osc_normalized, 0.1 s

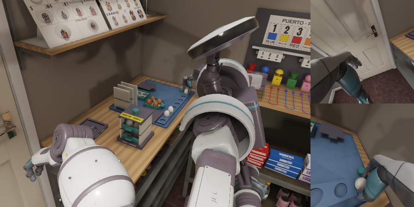R 312 -928 45, 0 -1 -100, 66 -75 1, 29, tips 22 23 153, 22 91 155, 9 54 93. L 547 417 304, 1 0 -100, -100 -1 -1, 119, tips 22 14 152, 30 -130 154, 6 -130 154. Base. Camera 99 837 931, 23 -83 -51, -95 -29 5

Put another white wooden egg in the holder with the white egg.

[0.000, 0.000, 0.000, 0.000, 0.000, 0.000, 0.62, 0.000, 0.000, 0.000, 0.002, -0.017, 0.000, 0.000, 0.000, 0.000, 0.000, 0.000, 0.000, 0.000, 0.000, 0.000, -1.00, 0.000, 0.000, 0.000, 0.000, 0.000, 0.000, 0.000, 0.000, 0.000, 0.000, 0.000, 0.000]
